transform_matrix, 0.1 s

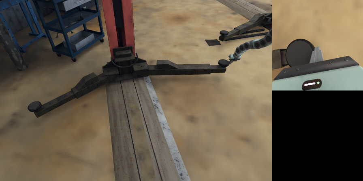R 541 30 200, 40 1 -92, -9 -99 -6, 0. Base. Camera -1120 1162 1434, 73 -2 -68, -7 -100 -5
matrix: 0.912 -0.095 0.400 0.541 -0.109 -0.994 0.013 0.030 0.396 -0.056 -0.917 0.200; gripper: 0.000
base: 0.000 0.000 0.000

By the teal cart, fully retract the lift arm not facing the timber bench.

matrix: 0.913 -0.078 0.400 0.544 -0.114 -0.991 0.069 0.077 0.391 -0.109 -0.914 0.201
